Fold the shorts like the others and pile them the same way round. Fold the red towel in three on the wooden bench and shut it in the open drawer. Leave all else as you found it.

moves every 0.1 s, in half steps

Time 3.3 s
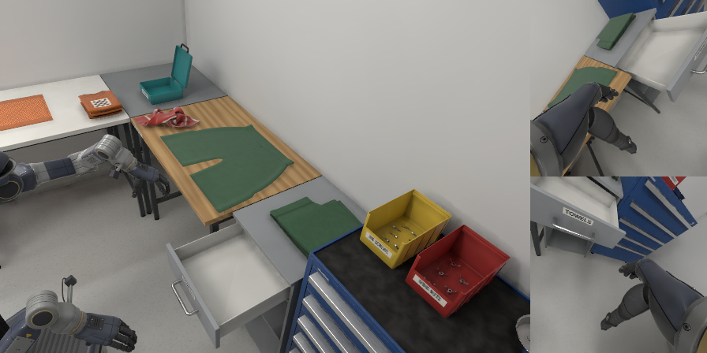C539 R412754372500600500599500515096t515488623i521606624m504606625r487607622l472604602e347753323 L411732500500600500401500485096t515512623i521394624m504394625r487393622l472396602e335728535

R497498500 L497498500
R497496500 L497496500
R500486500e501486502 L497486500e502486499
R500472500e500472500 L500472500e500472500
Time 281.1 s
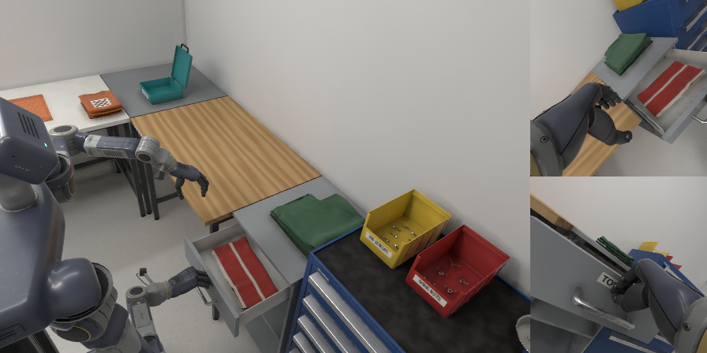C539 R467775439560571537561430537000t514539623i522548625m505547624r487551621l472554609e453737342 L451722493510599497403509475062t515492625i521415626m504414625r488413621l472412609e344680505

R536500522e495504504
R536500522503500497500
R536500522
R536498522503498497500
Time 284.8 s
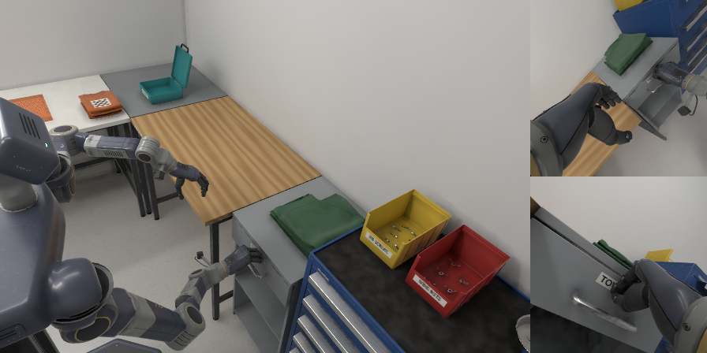C539 R512775469568558546548418532000t514539623i522548625m505548624r487551621l472554609e464727370 L451722493510599497403509475062t515492625i521415626m504414625r488413621l472412609e344681505

R508498504
R507500502
R508500504
hold
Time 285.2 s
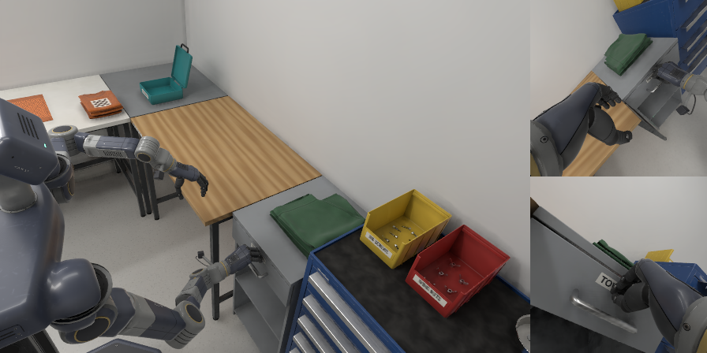C539 R513775470568557546548418532000t514538623i521546624m505546623r487551621l472554609e464726371 L451722493510599497403509475062t515492625i521415626m504414625r488413621l472412609e344680505

R507500502500500500500
hold
Rt500504499i501505501
hold
Lt500502500i500498500m500498500r499499500
R500500497
R494500492t500504499 L497500497t500503500i500497500m500497500r500497500l500497500
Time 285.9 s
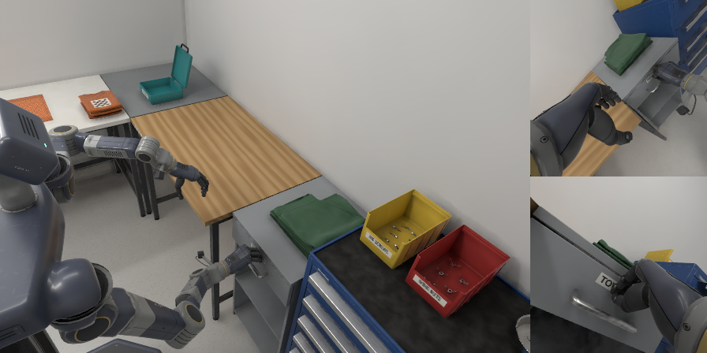C539 R512775470568557546548418531000t513538623i522547625m505547624r487551621l472554609e464727371 L451722493510599497403509475065t515493625i521413626m504413625r487413621l472412609e344681505

R484498487
R473498481i501504501e503506479 L495498494t500504500i500497500m500497500r500497500l500496499
R465494474495498504500t500500499i501508502m500502501r500502500l500501500 Li500497500r500498500
R464490470491498511500t500497500i502509501m499505500r500504500l500504500 L496496495t500504500i500496500m500496500r500497500l500497499
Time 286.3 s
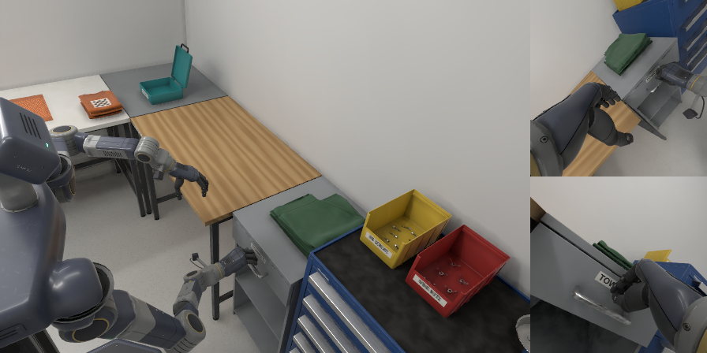C539 R507774466566560545549420534000t513539623i522550626m504550625r487552621l472554609e465728366 L451722492510599497403509475072t515497625i521410626m504410625r488409621l472407608e344681505

R463486468490496513500t500490501i501514502m500509501r500508500l500509500 L496498495
R463482465490496513500t501495501i500509500m500507500r500506500l500506500 L496498495t500503500i500497500m500497500r500496500l500498499
R466476463490496513500t501490501i499512500m500512501r500511500l500507500 L496500495m500498500l500498499
R471470459490496513500t501497500i499504499m500505500r500505500 L495498494t500503500i500497500m500497500r500496500l500497499
